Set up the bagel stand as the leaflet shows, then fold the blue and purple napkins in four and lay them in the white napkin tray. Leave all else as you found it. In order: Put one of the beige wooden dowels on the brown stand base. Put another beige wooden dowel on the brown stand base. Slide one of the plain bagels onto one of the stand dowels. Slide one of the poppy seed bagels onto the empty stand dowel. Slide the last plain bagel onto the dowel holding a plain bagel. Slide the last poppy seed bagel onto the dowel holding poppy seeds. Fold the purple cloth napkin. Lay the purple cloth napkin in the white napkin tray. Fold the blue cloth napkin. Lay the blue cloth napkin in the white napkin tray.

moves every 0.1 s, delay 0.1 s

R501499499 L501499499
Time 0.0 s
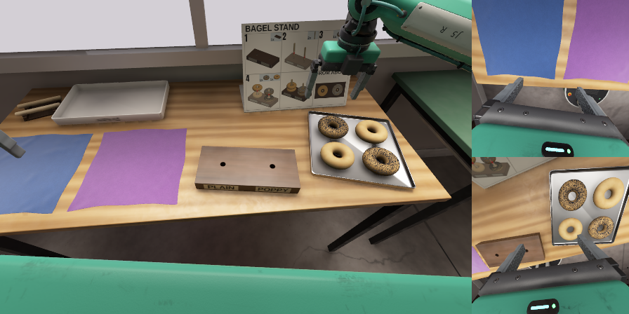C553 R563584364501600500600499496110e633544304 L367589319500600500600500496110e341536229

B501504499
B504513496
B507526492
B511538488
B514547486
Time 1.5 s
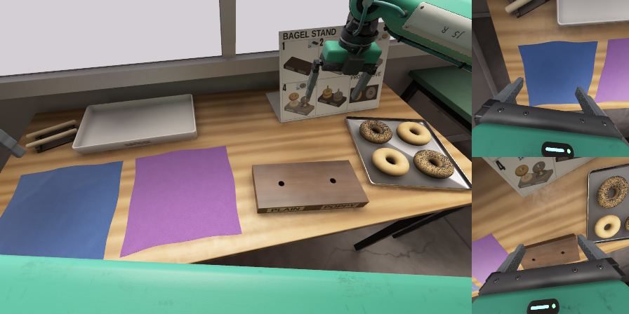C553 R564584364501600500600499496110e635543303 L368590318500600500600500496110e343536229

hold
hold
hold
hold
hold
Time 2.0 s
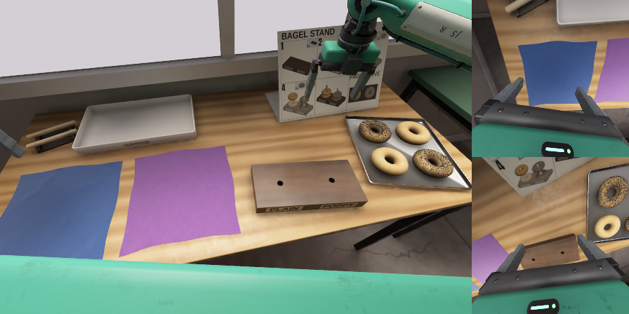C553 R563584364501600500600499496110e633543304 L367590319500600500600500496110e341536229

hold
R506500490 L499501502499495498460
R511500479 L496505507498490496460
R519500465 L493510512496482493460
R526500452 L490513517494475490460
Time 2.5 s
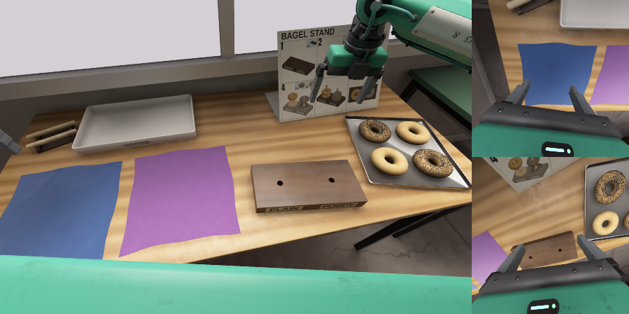C553 R566584358501600500600499496110e636544300 L365591321504600498600496507071e341538231

R530500444 L488515520493472489474
R532500442 L488516522493470488500
R531500443e530506447 L487516523493469488500
R529500447e525503447 L487515524493470488500
R522500460e517504459 L487515524493470488500
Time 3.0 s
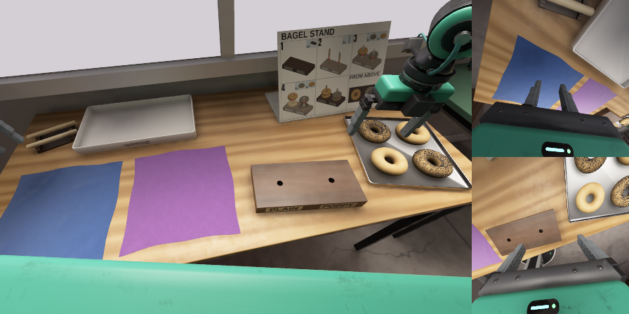C553 R582585328500600501600500496110e654548275 L358600334530595494577479561038e339551243

R514500474 L487515525492470489500
R507500488 L487515526493470489500
L486516526493469488500
L485515525493469488500
L486515525493470489500
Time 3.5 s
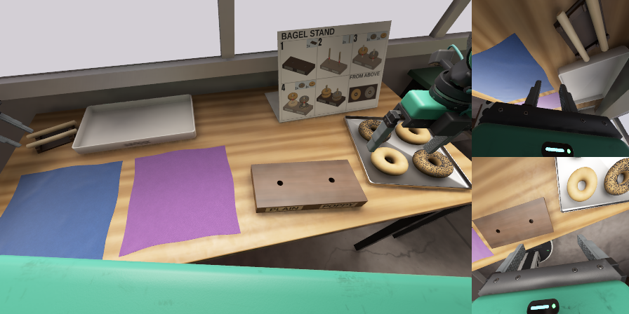C553 R588585319500600500600500496110e659549262 L350609348553585505524479595038e340565253

L486514526493470489500
L485514527493469489500
L485514526494470489500
L486512523495473490500
L489508517496480493500
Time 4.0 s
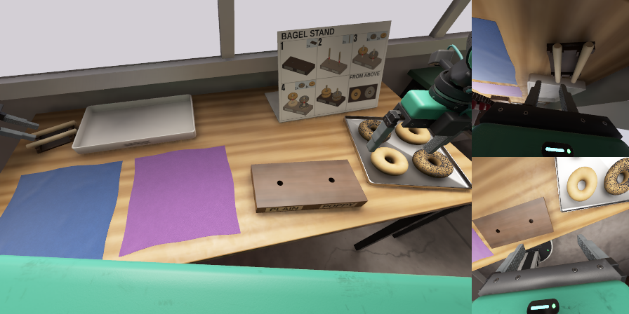C553 R588585319501600500600499496110e659549262 L342618363562574528464494593038e343575261

L493505511498487496500
R501500498500500501500 L497501505499494498500
hold
hold
hold
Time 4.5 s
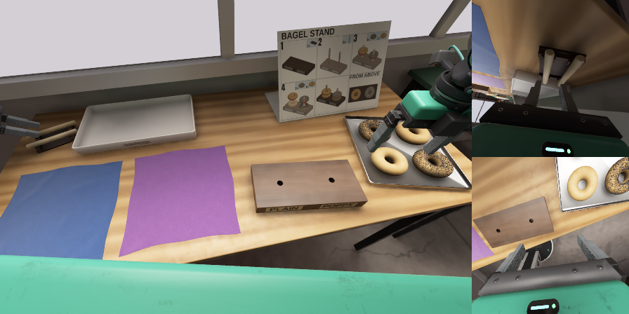C553 R587585319500600500600500496110e659549261 L339620368561571535449500586038e344578264

hold
hold
R501499499 L501498498
L502497498
R501499498
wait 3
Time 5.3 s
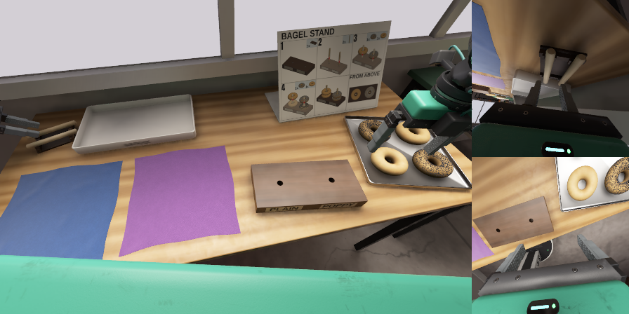C553 R588585319500600500600500496110e659549261 L339619367561571535449500586038e344578263

L504502499500499500500
L509506500
L514512501501499500500
L517517502
L515518502e501504500
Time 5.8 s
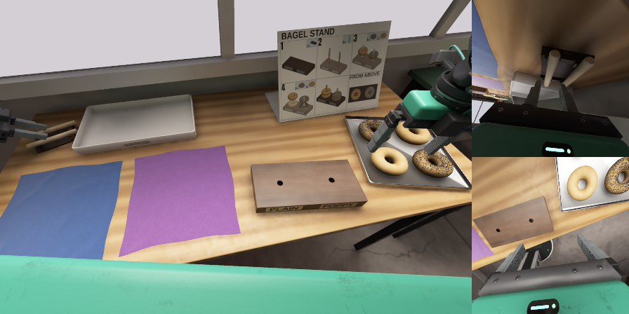C553 R588585319500600500600500496110e659549261 L343624368560571537448500586038e344579262

L512517502
L508512501
L504507500
L501502500
hold
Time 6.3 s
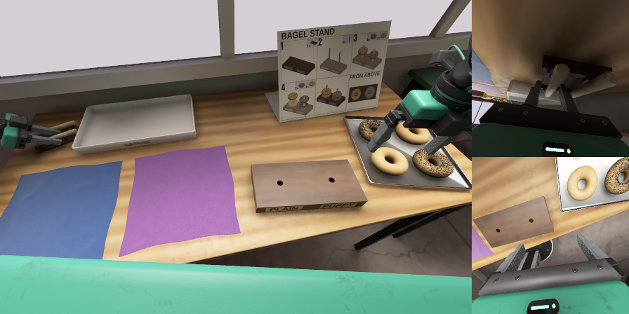C553 R588585319500600500600500496110e659549261 L348631369561571537448500586038e345581262

hold
L501499499500500500462
hold
hold
hold
hold
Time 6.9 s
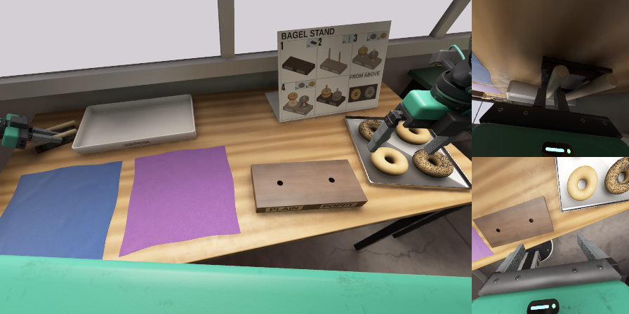C553 R588585319500600500600500496110e659549261 L348632370561571537448500586015e345581262

hold
L501491499
L503484499501501500500
L513477497505504500500
L525473495509507500500
L540475492515513501500
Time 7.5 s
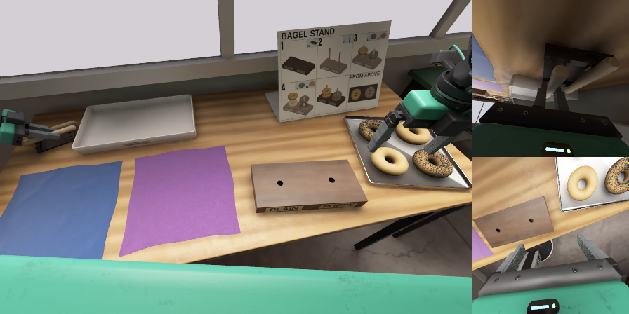C553 R588585318500600500600500496110e659549261 L352624369562569538452495587015e343577258

L554479489520518501500
L561482488522519501500
L563483488523520500500
L564483487523521500500
L563483487523521501500e500500500
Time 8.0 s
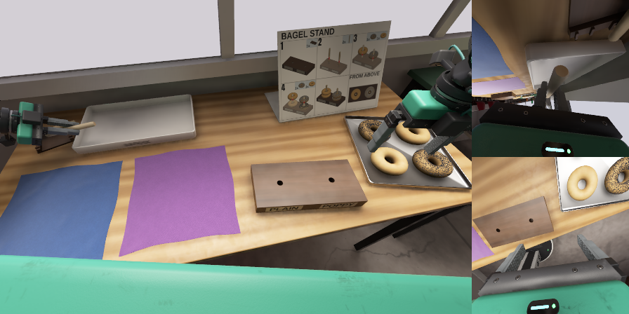C553 R588585319500600500600500496110e659549262 L383614364574555539484459590015e340570250

L563484487524521501500
L564486486524521500500
L565491486523520500500
L565493486523520501500
L564494486523521501500
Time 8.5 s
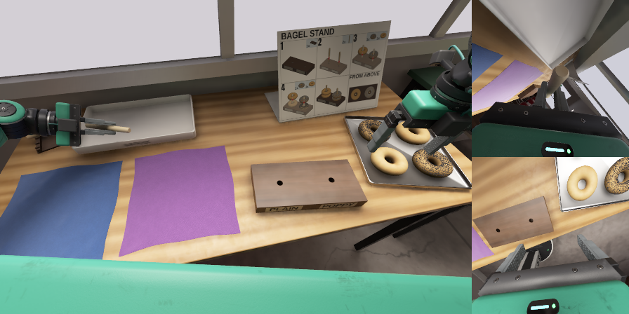C553 R588585319500600500600500496110e659549262 L414608357585543530513427567015e341576252

L564494485523521501500
L564495485523520500500e520538526
L563495485523520500500
L563495484523521501500
L563496484523520501500
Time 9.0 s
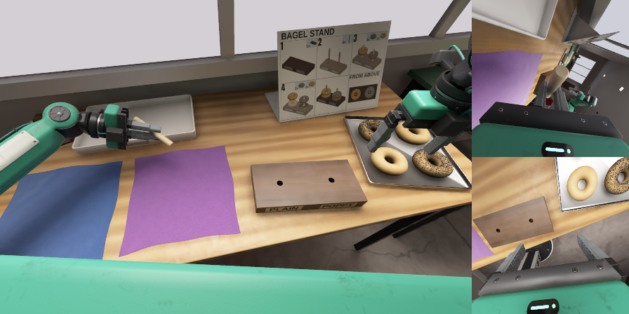C553 R588585319500600500600500496110e659549261 L453606349593535509533407514015e354602268

L562496485523520501500
L562496485523520501500
L562497484523520501500
L561497484523520501500e542514542
L560497485523520501500
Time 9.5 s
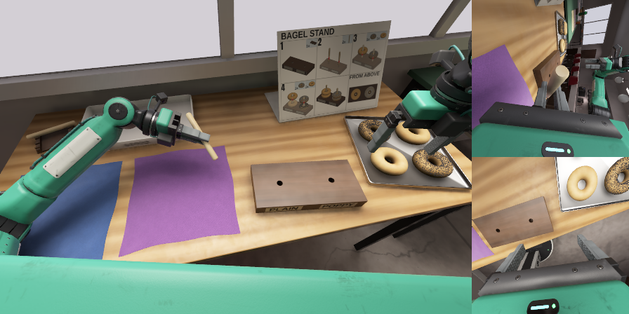C553 R587585318500600500600500496110e659549261 L485604342593537490531412464015e371614285

L560498485523520501500
L560498485523520501500
L560498486523519502500
L560498486523519501500
L559498486523520501500
